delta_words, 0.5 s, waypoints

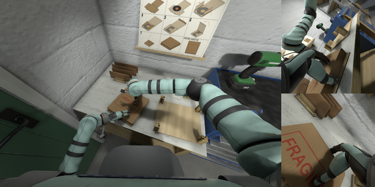R -21 568 380, -7 98 -20, 34 21 92, 81, tips 13 -10 103, 18 85 105, 4 89 106. L -104 565 241, 35 88 33, -82 46 -34, 47, tips 12 -10 104, 17 -70 105, 4 -71 105. Base. Head 1 49. Camera 594, 0 80 60, 100 0 0

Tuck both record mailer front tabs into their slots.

R down 3 near 1 tipaway 1 close 11t499506500i500489502m500500499 L down 2 tipaway 0 open 12t505512500i500500500m500499500 B500500500
